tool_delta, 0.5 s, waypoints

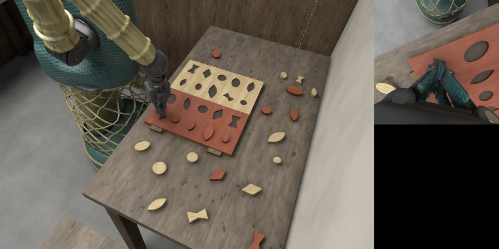R -103 808 716, 0 100 0, 90 0 44, 0. Base. Camera 852, 0 78 62, 100 0 0

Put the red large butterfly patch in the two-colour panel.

R315521471500500532548 B500500500
